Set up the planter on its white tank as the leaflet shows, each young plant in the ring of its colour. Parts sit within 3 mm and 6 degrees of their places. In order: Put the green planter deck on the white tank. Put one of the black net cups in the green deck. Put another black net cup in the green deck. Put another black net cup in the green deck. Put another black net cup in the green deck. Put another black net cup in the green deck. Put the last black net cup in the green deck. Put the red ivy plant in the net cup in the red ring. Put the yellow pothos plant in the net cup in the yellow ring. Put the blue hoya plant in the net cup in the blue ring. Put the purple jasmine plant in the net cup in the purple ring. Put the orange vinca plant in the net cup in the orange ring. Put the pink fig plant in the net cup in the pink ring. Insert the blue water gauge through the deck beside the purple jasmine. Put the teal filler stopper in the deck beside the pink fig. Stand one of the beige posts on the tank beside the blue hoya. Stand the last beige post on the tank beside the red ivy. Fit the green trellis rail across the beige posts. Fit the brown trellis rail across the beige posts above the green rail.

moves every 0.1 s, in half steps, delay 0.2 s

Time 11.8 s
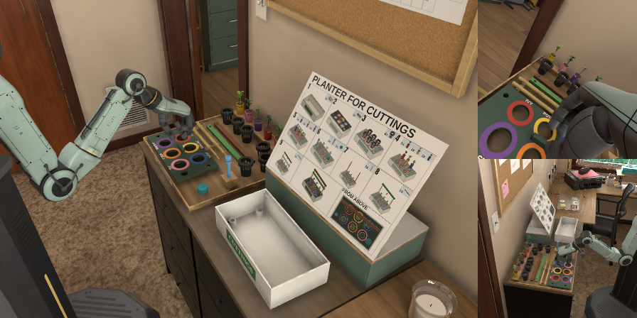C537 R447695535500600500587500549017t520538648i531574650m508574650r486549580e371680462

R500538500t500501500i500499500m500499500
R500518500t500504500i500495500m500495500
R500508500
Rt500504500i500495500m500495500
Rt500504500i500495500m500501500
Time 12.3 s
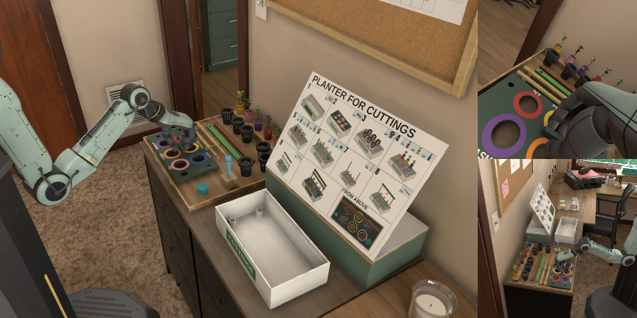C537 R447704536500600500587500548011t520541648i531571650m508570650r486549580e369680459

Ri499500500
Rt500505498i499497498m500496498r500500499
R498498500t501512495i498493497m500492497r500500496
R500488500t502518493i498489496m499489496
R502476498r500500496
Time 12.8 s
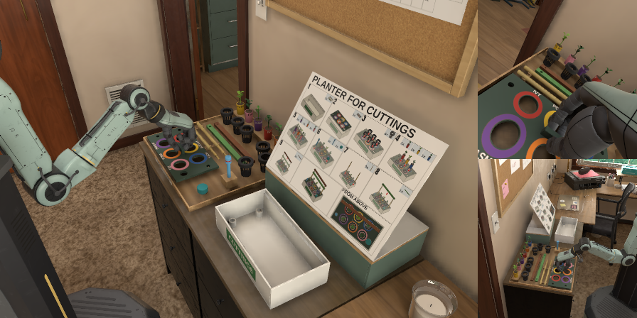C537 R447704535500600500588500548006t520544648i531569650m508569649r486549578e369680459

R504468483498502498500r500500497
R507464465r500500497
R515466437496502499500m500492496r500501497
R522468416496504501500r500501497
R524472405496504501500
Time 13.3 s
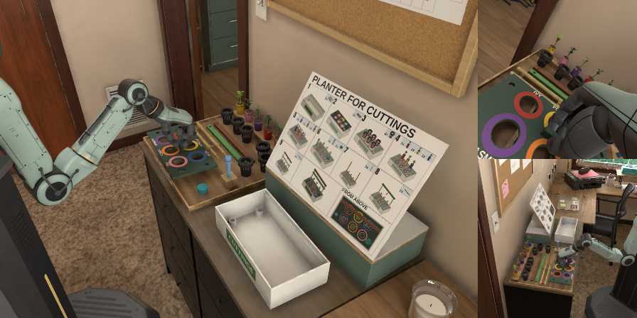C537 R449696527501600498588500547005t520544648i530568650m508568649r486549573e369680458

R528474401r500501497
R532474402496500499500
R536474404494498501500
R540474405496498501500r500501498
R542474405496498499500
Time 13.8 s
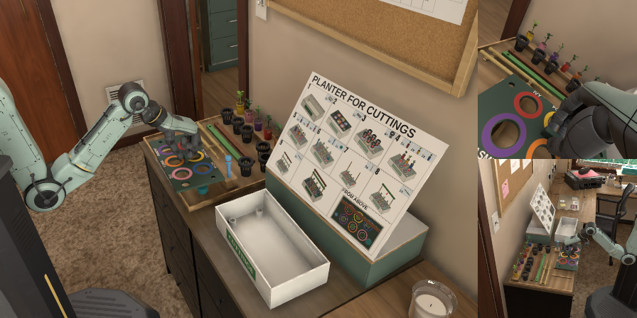C537 R457689501501600495589501547005t520544648i530568650m508568649r486551569e369680454

R545476406498496498500
R549480408498496500500
R551484407498498502500
R553486409500498502500
R555488411
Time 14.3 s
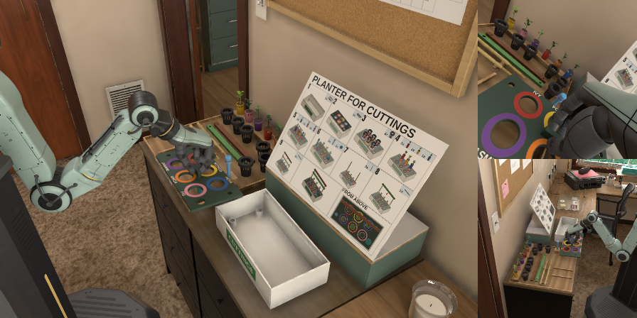C537 R470684475501600495587502549005t520544648i530568650m508568649r486552567e379679452

R560490412500498500500
R562492414500500502500
R564494416
R568496417500502502500
R569496419502504502500
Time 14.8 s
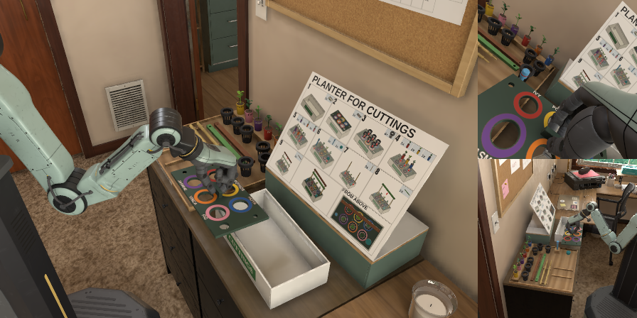C537 R487682451499600496586503550005t520544648i530568650m508568649r486552567e396674444

R569498423
R570502425498504500500
R568506429
R561508436496504499500
R546508453496504499500
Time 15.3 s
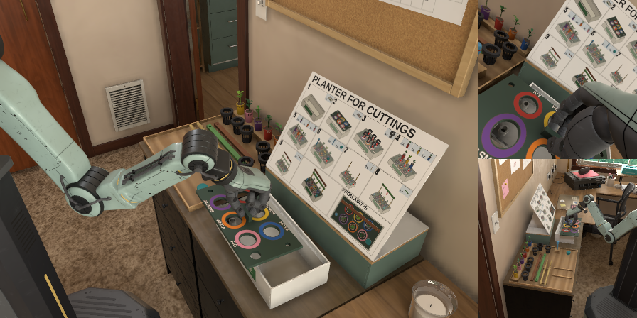C537 R507683430497600497588504548005t520544648i530568650m508568649r486552567e412665434

R528506472496502499500
R512502488
hold
hold
hold
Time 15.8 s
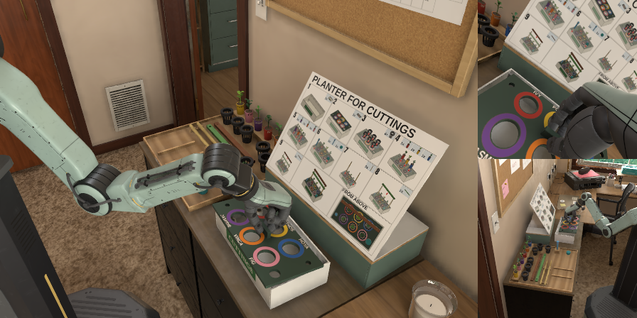C537 R514685422497600495588505547005t520544648i530568650m508568649r486552567e417661431

R503502510500500498500
R509506519501498496500t501518494i499491497
R511508523501498494500
R511508523501498494500
R507512517
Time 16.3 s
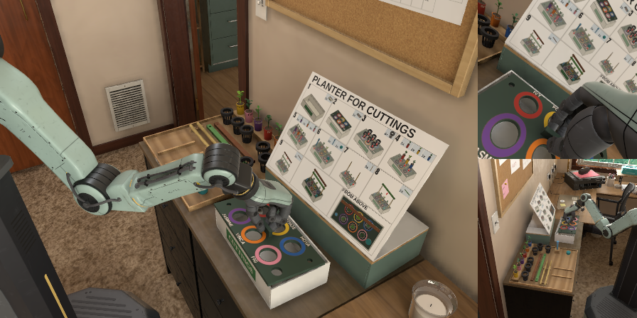C537 R516686426499600495588503547005t520544648i531568650m508568649r486552567e416662432

R501514508
R501510506
R501504506
R500506502504500497500
R498512498507500495500
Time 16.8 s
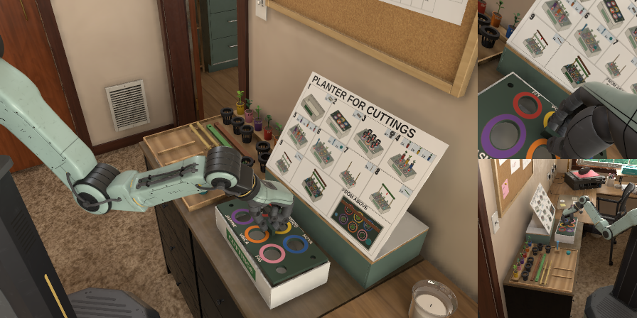C537 R517689429501600496588501548005t520544648i531568650m508568649r486552567e415663434

R495514497507500495500
R497512494505500495500
hold
hold
hold
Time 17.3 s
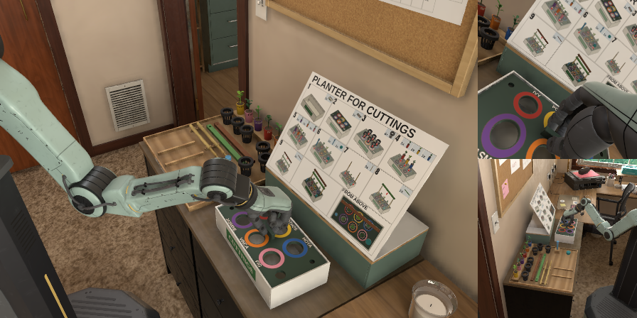C537 R517692428505600501588496548005t520544648i531568650m508568649r486552567e412665433

R500500500t500513496i498493498m500494497
Rt500504499i499498499m500498499
Rt500499500i500501500m500501500
hold
Ri500501500m500501500
Rt500499500i500501500
Rt500497500i500503500m500503500
Rt500494500i500506500m500505500r500499504
Ri500505500m500505500r500499506
Rt500498500r500499506
R498494500r500499506
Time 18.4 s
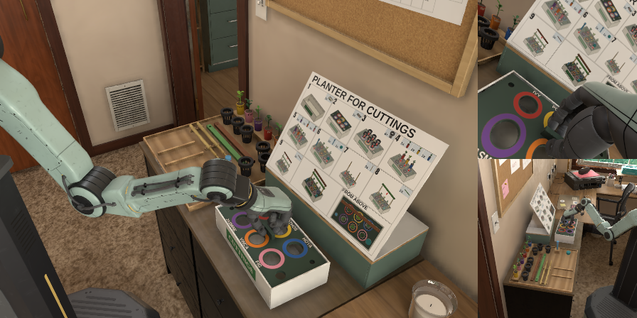C537 R517692428505600501588496548017t520538648i531574650m508573650r486551569e412665433

R498476500r500499506
R501456504500502500500t500498500i500502500m500502500r500498505
R498450516500508500500t500495500i500505500m500506500
R495454533500516500500t500491500i500508500m500509500
R490466554500524502500t500490500i500510500m500510500
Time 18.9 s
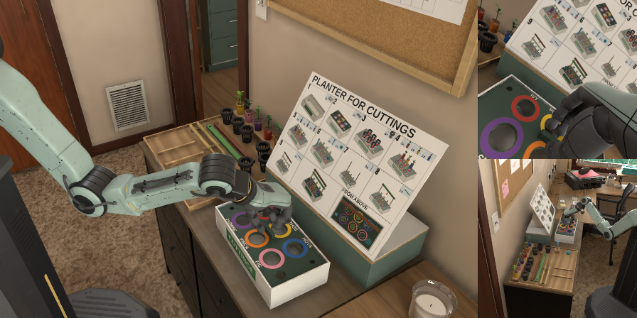C537 R517686429505600501588495546022t520536648i531577650m508576650r486549579e414664433

R488476571500532502500t500489500i500511500m500510500
R487484577500536500500t500490500i500510500m500509500
R487488579500536500500m500506500
R487492579500536500500
R489494576500536500500
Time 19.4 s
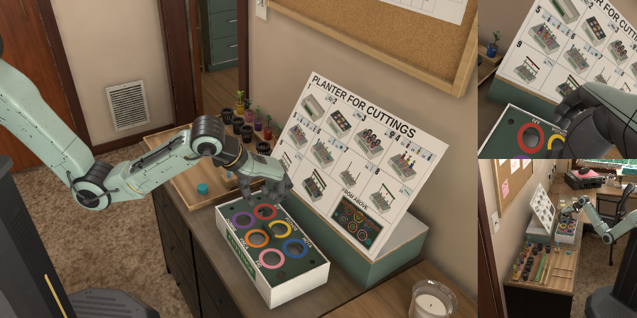C537 R513678445505600500598496520053t519521648i531592650m508592650r486548579e409668445

R487498577500536500500
R487498577500536500500
R487500579500534500500
R487500579500534500500
R487502577500536502500
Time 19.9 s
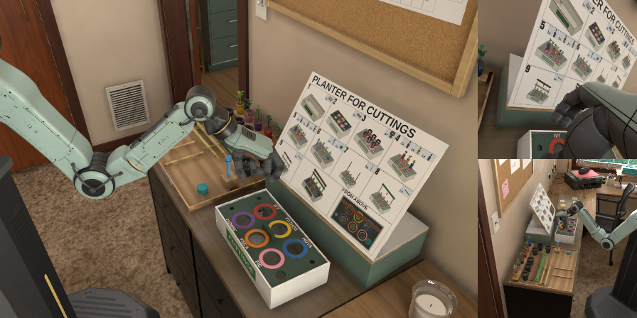C537 R510677467504600499599495485056t519519648i531594650m508593650r486548579e406670458

R489504576500536502500
R489506578500536500500
R487508579500536500500
R487512579500536500500
R487518577500534500500
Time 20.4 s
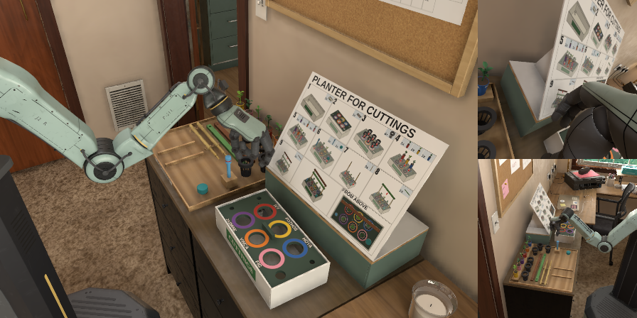C537 R506679488503600498588496452056t519519648i531594650m508593650r486548579e408666472

R489528572500532500500
R491536562500530502500
R494536541502520502500
R497530519502508500500
R497518505
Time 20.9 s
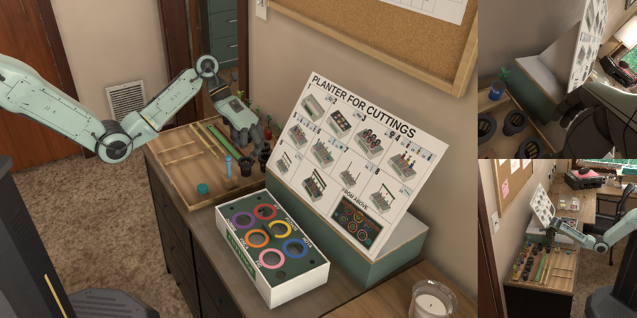C537 R503686507502600497569496428056t519519648i531594650m508593650r486548579e411661484

R498506500500500500500
hold
hold
R502520502
R504540501
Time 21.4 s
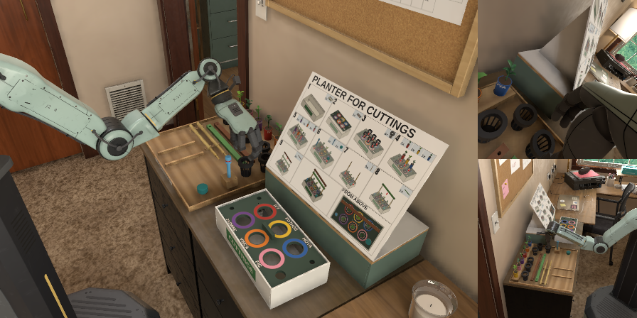C537 R503689509502600497568496426056t519519648i531594650m508593650r486548579e410661484

R502546502
R500538500t500502500i500498500m500498500
R498522500t500506500i500494500m500495500
R500508500t500509500i500491500m500492500
Rt500504500i500495500m500495500
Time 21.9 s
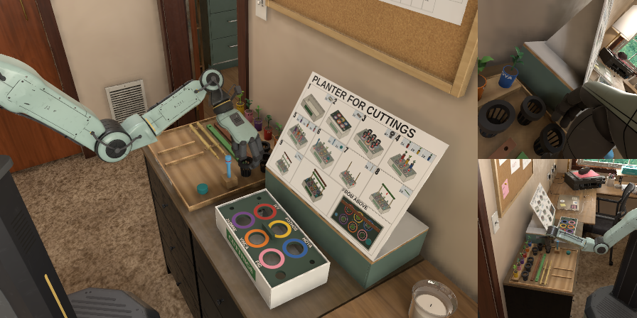C537 R503699509502600497568496427052t520521648i531591650m508591650r486548579e409662483

Rt500498500i500495500m500495500
Rt500502500i499499500m500499500
Rt501507499i499498499m500498499r500501498
R500498500t501512498i499497499m500498499r500500496
R500486500t500510499
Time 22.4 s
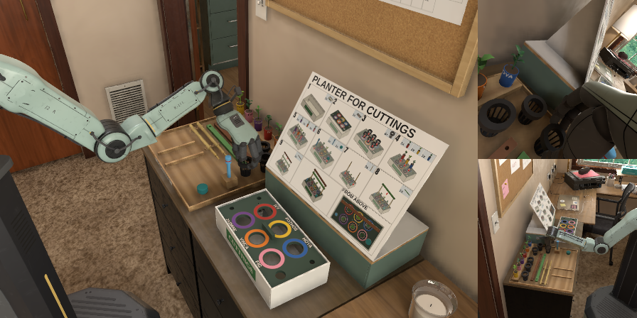C537 R503699509502600497568496427043t520524649i531585650m508587650r486548579e409662483

R500472498t500509499i500495500m500495499r500500497
R500462484500502500500i500494499m500494499r500500497
R501456464500506502500t501509499r500500497
R501454437500508502500r500501497
R502454417500508502500t501510498i499496499r500501497
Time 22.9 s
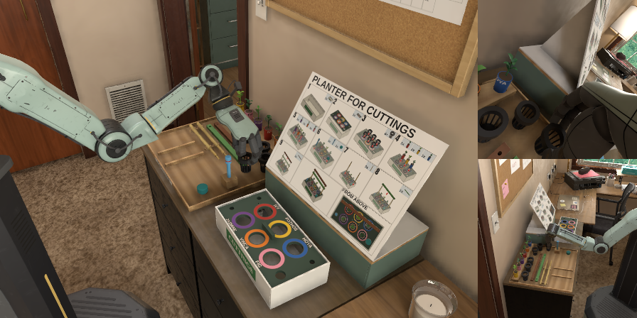C537 R503691505502600497566496425041t519525649i531584650m509586650r486548573e410662482

R500458403500506502500
R501462401500506502500r500501497
R499468401498506502500
R499470399498504500500
R499476397498504500500r500502499
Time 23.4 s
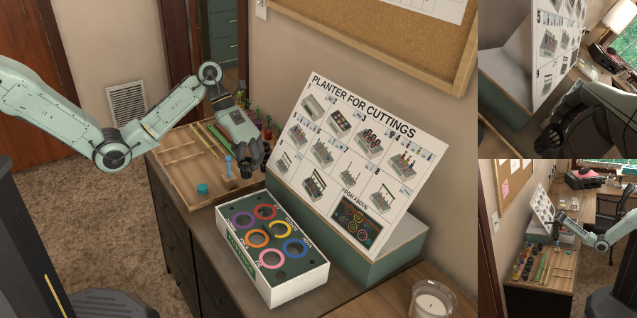C537 R504680479500600498562498421041t519525649i531584650m509586650r486550569e412664472

R500482395498506500500
R500490395498506502500
R498498395498506502500
R498504395498506500500
R503506396498506500500
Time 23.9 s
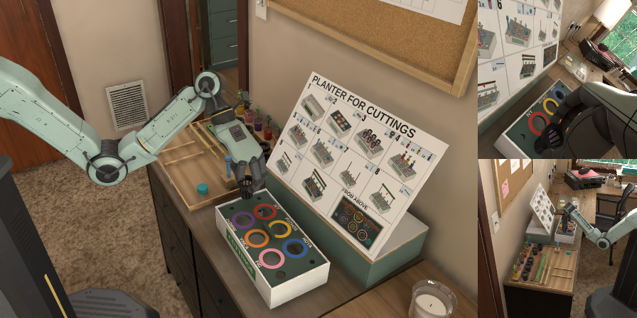C537 R504676450499600498558498419041t519525648i531584650m509586650r486552568e412666460

R512508403498504498500
R520512414497504496500
R519512440499504496500
R517506463
R510502484
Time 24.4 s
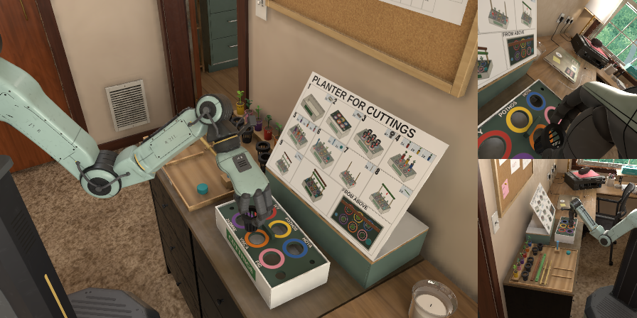C537 R508679426500600497554498416041t519525648i531584650m509586650r486552568e413666450

R503500495
hold
hold
R504510501496500501500
R507524503495500505500
R505542503
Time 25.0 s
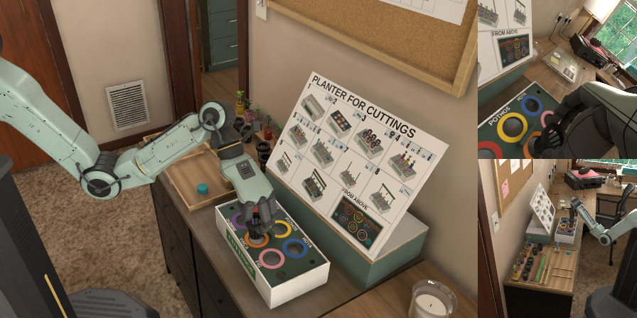C537 R509679424501600497554497416041t519525648i531584650m509586650r486552568e414666450

R502552502
R500546500
R500532500t501508499i500497500m499496499
R500518500t500503500i500499500m500499500
Rt500499500i500501500m501500500
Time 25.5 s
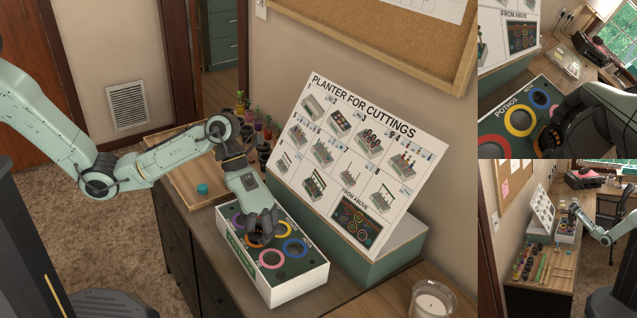C537 R510691424499600495554496416041t519525648i531584650m509586650r486552568e411667450

Rm500501500
R498500500t500499500i500501500m500501500
Rt500499500i500501500m500501500
Rt500497500i500503500m500503500
Rt500493500i500507500m500506500r500498503
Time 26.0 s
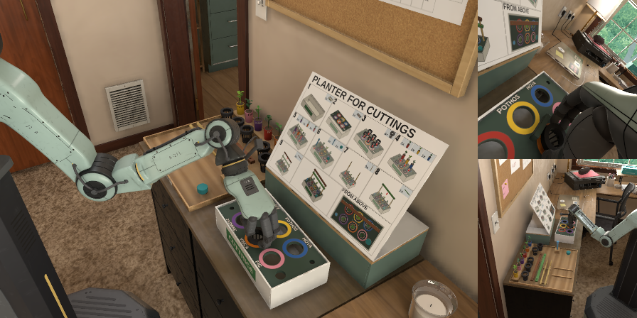C537 R510692424499600495554496416045t519524649i531586650m509588650r486552568e410668450

Rt500492500r500497507
Rm500503499r500497508
R500494500t501496500r500499507
R500478500r500500505
R501462506t500502500r500500503
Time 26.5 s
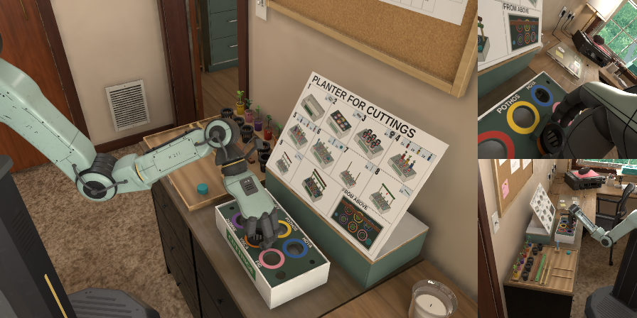C537 R510692424499600495554496416059t519516649i531593650m509594650r486549575e410668450

R497460523498500498500t500503500
R494468543497498496500t500503500
R495478572498496498500t500502500
R494486592498496498500r500500501
R493492602500496498500
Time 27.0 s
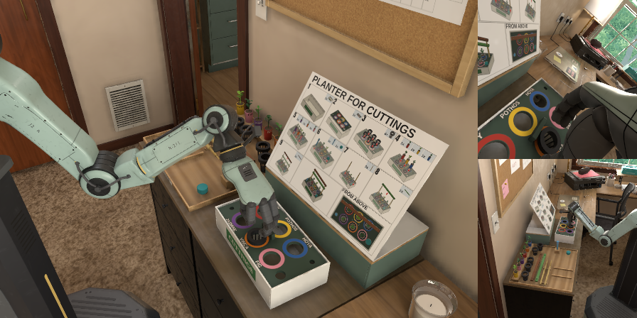C537 R509683431501600493555494417057t520518649i531593650m509594649r486549579e412667454

R495496602500496498500
R495496602500496500500
R495498602502494500500
R495498602502494498500
R493498604
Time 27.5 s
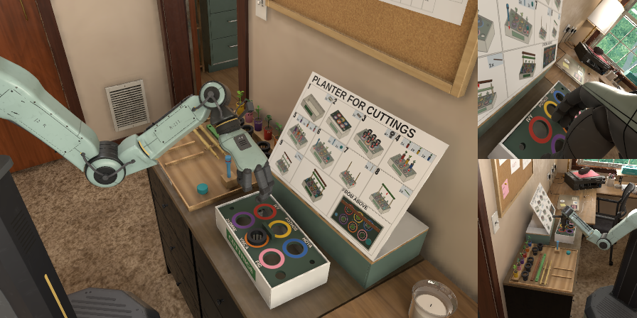C537 R507681459503600492558492419057t520518649i531593650m509594649r486549580e411666465

R493498604500496498500
R493500602500494498500
R493502602
R501504599502494500500
R518514596502492500500
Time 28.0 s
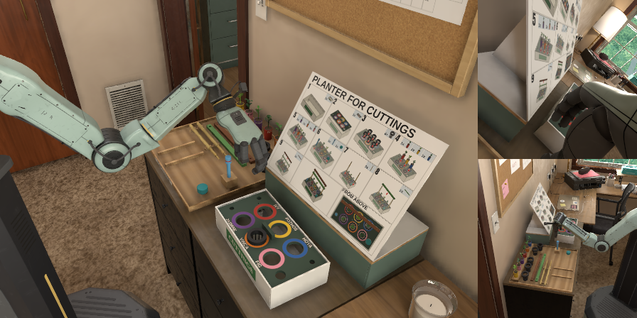C537 R505681488506600492561490422057t520518649i531593650m509594649r486549580e411663478

R535522588504492501500
R551528569507494503500
R556526548507494505500
R547518527505494503500
R532512513504496501500
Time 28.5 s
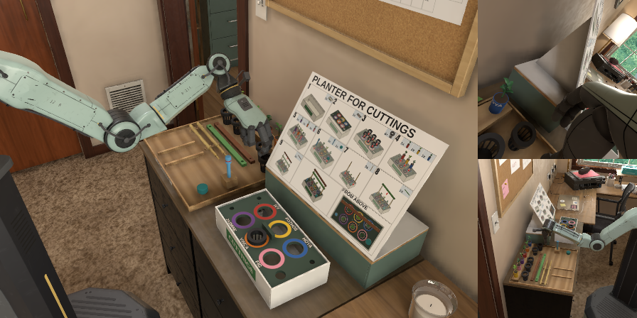C537 R513687511504600494566493425057t520518649i531593650m509594649r486549580e420652489

hold
R504500499
hold
hold
R500520498502500500500
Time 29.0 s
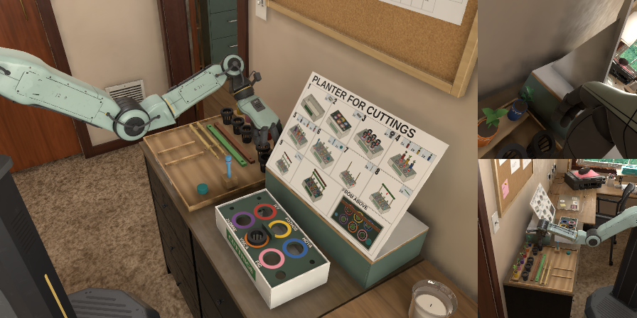C537 R519689514502600496568496426057t520518649i531593650m509594649r486549580e423649490

R500540498
R500546498
R502538500t500502500i500498500m500499500
R500522500t500505500i500495500m500495500
R500508500t500508500i500492500m500492500
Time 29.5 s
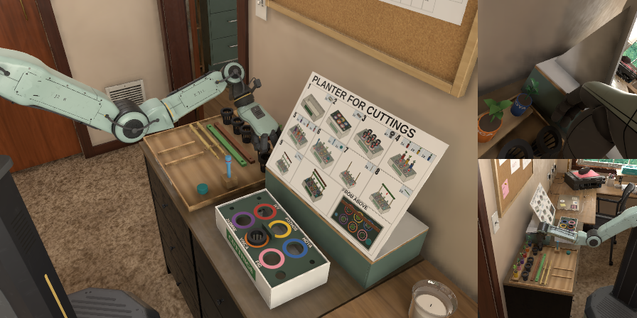C537 R519697514502600497568496426057t520518649i531593650m509594649r486549580e422650489

Rt500509500i500495500m500490500
Rt500504500i500495500m500495500
Rt500500499i500499500m499500500
Rt500505499i499498500m499499499r500500498
R498498500t500510498i499497499m500497498r500500496
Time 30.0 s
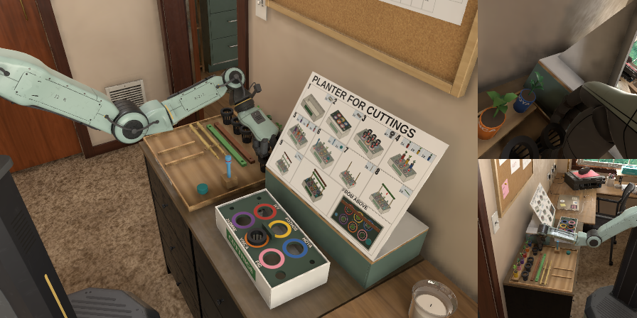C537 R519699514503600497568496426043t520524649i531585650m509587650r486549580e422650489

R498486500m500496499
R498472498t501510499i500495499m500494499r500500496
R485460492495500497500r500500497
R469456482491500493500r500500497
R453456469491502495500r500501497
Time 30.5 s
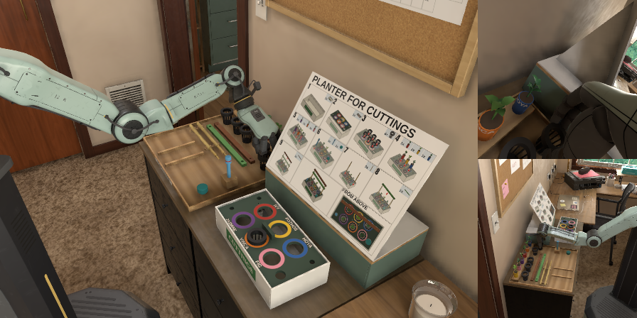C537 R519695513503600497568496426041t520526648i531585650m508587650r486549575e420651489

R445456454493502497500
R455458432r500501497
R473462411
R491464398501502504500t500510498r500501497
R508470394
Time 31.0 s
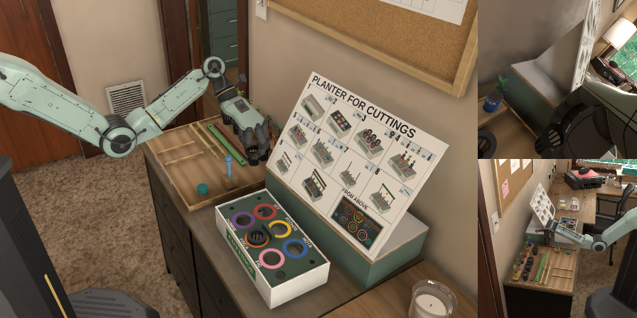C537 R507683500508599492567489426041t520526649i531585650m508587650r486550570e411662480

R520474392503500504500
R526478393
R530486392500500502500
R533494394502500502500
R533500394502500502500
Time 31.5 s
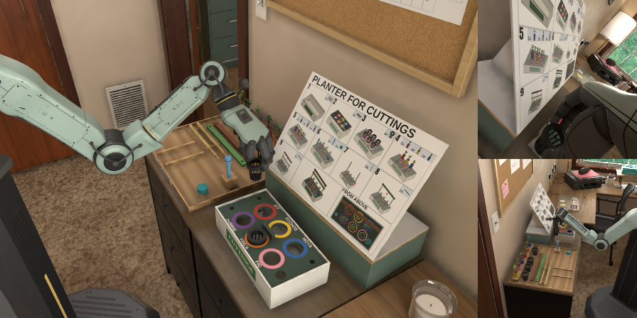C537 R512675471505600494567492426041t519526649i531585650m508587650r486551568e415663468

R533504394502498502500
R531510398
R530516403502500500500
R523516422
R514512447
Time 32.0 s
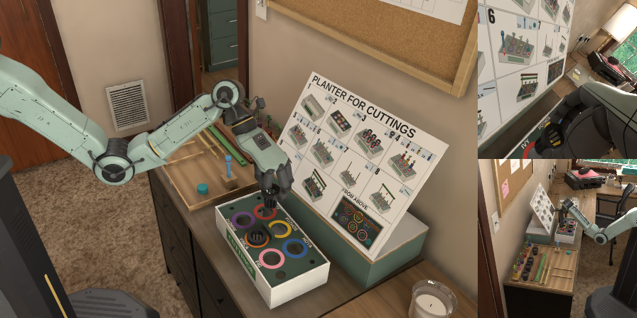C537 R521677442502600497568496427041t519526649i531585650m508587650r486551568e421661454

R508506473
R503502491
hold
hold
R500510502498500500500
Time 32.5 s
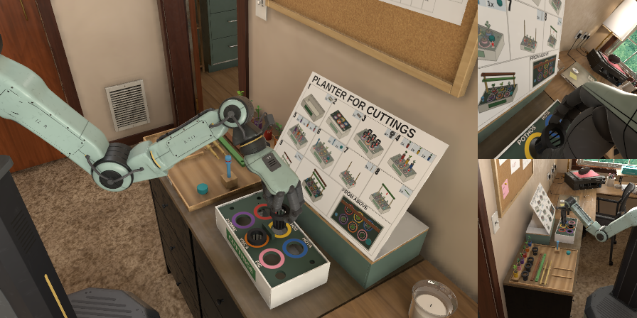C537 R524679432503600497568496427041t519526649i531585650m508587650r486551568e421661451

R502524502496500503500
R500542502
R500554500498500500500
R498548500
R498530500t501507499i499497500m500496499r500501499
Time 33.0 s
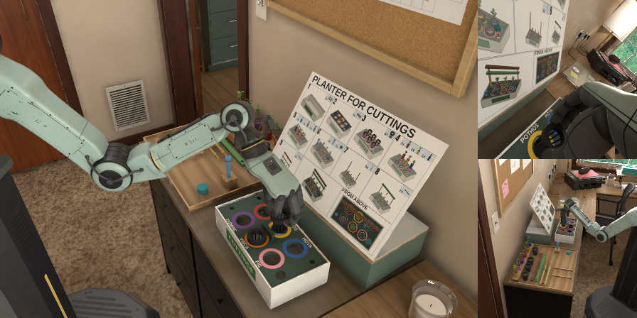C537 R524686432501600496568496427041t519526649i531585650m508587650r486551568e419662452

R500514500t500502500i500499500m500499500r500501500
R500506500t500499500i500501500m500501500r500499500
Rr500499501
Rt500499500i500501500m500501500
Rt500499500i500501500m500501500
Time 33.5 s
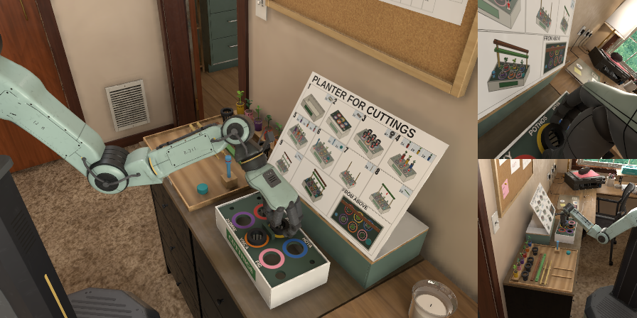C537 R524692432502600495568495427044t519524649i531586650m508588650r486551568e418663452

Rt500497500i500503500m500503500
Rt500493500i500507500m500506500r500499503
Rt500492500m500505500r500499506
Rt500493500m500502500r500499507
Rr500499507
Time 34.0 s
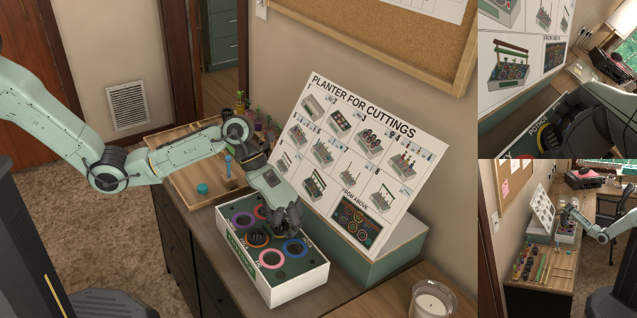C537 R524692432502600495568495427053t519520649i531591650m508593650r486550570e418663452

R500494500r500499505
R500476500
R497464507t500502500
R493470523500498498500t500503500r500500501
R485480549500496498500
